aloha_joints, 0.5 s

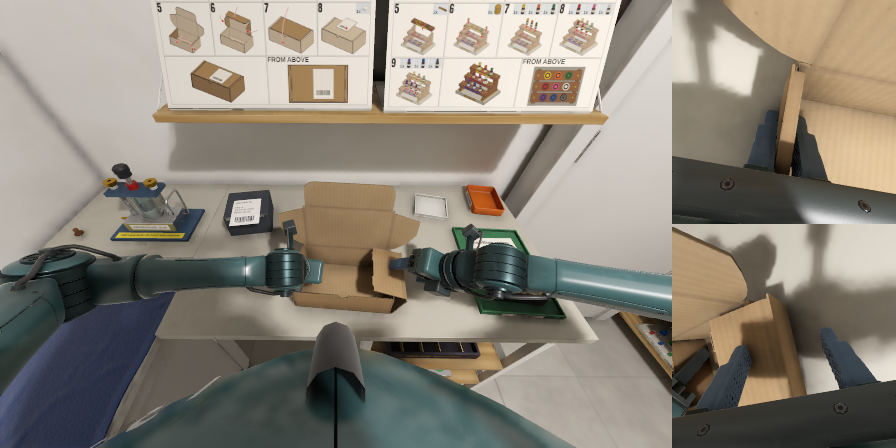R joints 60 64 -90 126 -142 44 -87, 420 -161 73, 49 38 -78, -10 -86 -49, 68. L joints 58 32 -93 110 -157 77 -99, 462 81 22, 57 -2 -82, -11 -99 -5, 14. Torso joints 456. Base. Head 0 46. Camera 108 0 546, 70 0 -72, 0 -100 0
[1.018, 0.552, -1.616, 1.917, -2.738, 1.345, -1.730, 0.13, 1.041, 1.111, -1.569, 2.204, -2.479, 0.771, -1.526, 0.62, 0.456, 0.000, 0.000, 0.000, -0.001, 0.801]

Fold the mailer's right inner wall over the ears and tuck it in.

[1.004, 0.552, -1.632, 1.905, -2.775, 1.324, -1.722, 0.12, 1.008, 0.998, -1.547, 2.179, -2.638, 0.868, -1.438, 0.52, 0.456, 0.000, 0.000, 0.000, -0.002, 0.801]
